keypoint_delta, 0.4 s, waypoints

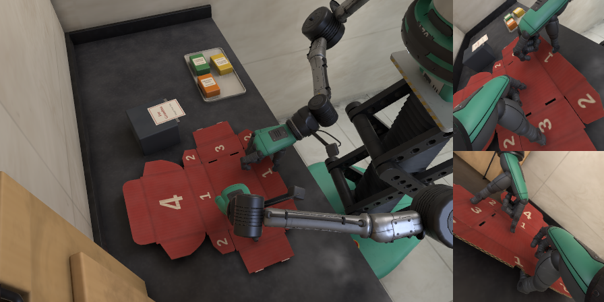R 75 720 498, -33 94 -11, -89 -35 -30, 29, tips 16 16 108, 16 76 107, 6 44 75, -10 40 66, -21 39 60. L 44 724 371, 14 99 -1, 34 -6 -94, 72, tips 15 12 123, 16 -105 124, 6 -43 74, -10 -40 66, -21 -39 60. Base. Camera 743, 0 79 61, 100 0 0

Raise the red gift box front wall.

R476484491508501502514509505t500503497i500500500m500500500r500500500l500500500 L499521505504495496508502487t500500500i499499499m500500500r500500500l500500501
